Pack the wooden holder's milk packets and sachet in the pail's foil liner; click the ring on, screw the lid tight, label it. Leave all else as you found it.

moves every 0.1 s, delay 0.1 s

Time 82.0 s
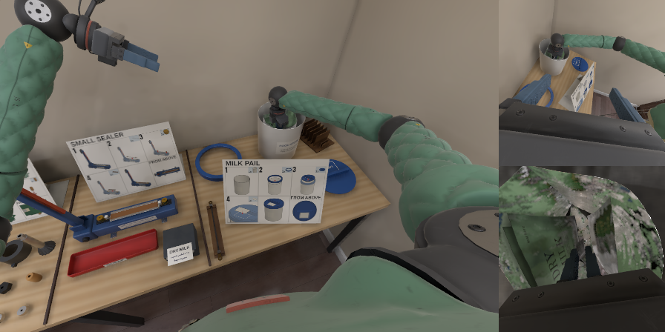C551 R538686463514599506539500408014e611604364 L438563391583551520536477409110e347612290 E480550

hold
hold
R500488498 L501508499500500500460
R500477498 L503519501501501501460
R500463499 L505532502501501502460
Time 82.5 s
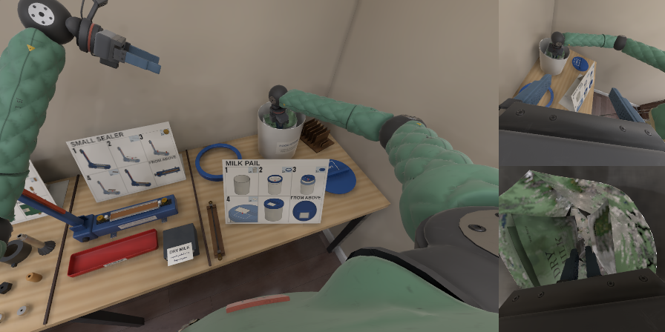C551 R538683463514599506539500408014e612603364 L438566391583552520536478409097e347612289 E480550

R499453499 L507542503502501502463
R499446499 L508549505502501503500
R499445498500499500497 L508552505502501503500
R501447502502495499500 L508553505502501503500e513523494
R504452506504490499500 L509555505502501503500e515524495
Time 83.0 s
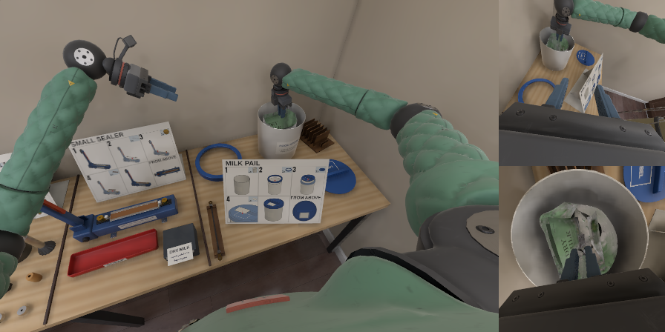C551 R538657463514599507541501409013e616595365 L442592394581555520534482408050e350622284 E480550

R505467510506486499497 L509553506502501503500e515521496
R505480512507484499500 L509554506502501503500
R505491512507483498497 L509553505502501503500
R505494513508482498500 L509554506502501503500
R505495513508482498500 L508554506502501503500
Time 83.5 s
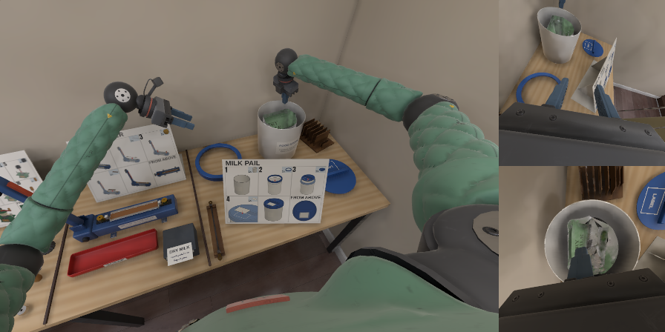C551 R541645470513597522565509424000e621587365 L448622398579559520533487406050e355633279 E480550

R506495512508482499500 L508553506502501503500
R505495512508482499500e503496499 L508554505502501504500e519517501
R504494511508482499500 L509552505502501504500
R505493512508483498500 L509553505502501503500
R505495512507483498500 L508552506502501503500
